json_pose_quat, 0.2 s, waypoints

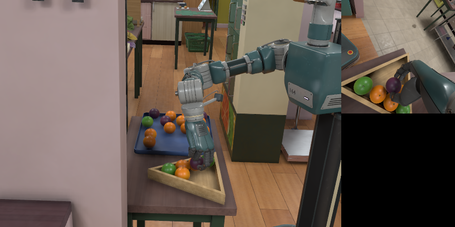R 513 83 838, 5 -31 -95, -17 94 -31, 37, tips 14 18 125, 24 71 125, 7 70 125, -10 43 56, -22 42 51. Camera 973 1044 1419, -33 -87 -37, -94 34 3
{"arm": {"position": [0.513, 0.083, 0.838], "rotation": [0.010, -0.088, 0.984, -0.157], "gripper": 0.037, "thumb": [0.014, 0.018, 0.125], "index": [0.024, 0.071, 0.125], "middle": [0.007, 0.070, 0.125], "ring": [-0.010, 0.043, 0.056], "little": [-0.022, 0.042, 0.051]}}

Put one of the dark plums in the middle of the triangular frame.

{"arm": {"position": [0.515, 0.085, 0.832], "gripper": 0.022, "thumb": [0.015, 0.028, 0.123], "index": [0.023, 0.066, 0.124], "middle": [0.006, 0.066, 0.124], "ring": [-0.011, 0.043, 0.055]}}
